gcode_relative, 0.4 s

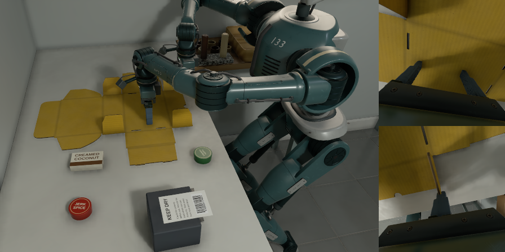R 337 -194 28, 0 0 -100, -2 -100 0, 0. L 499 -50 15, 0 0 -100, -3 -100 0, 95. Base. Camera 585 904 718, -19 -76 -62, -98 22 3

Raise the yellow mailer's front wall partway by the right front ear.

T1 G91 G1 X11.6 Y-1.3 Z22.7 A-0.1 B0.3 C0.0 S0.2
